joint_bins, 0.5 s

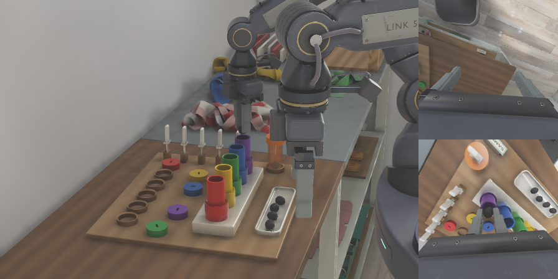R joints 2 24 -7 97 -20 59 -31, 463 -298 160, 0 0 -100, -55 84 0, 20. L joints 10 -1 -3 91 -20 85 -12, 361 381 325, 0 0 -100, 0 100 0, 110. Torso joints 586. Base. Camera 415 1267 758, 8 -92 -37, -100 -7 -2

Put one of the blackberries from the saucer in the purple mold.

129 133 127 130 127 121 129 44 128 128 128 128 128 128 128 255 128 128 128 128
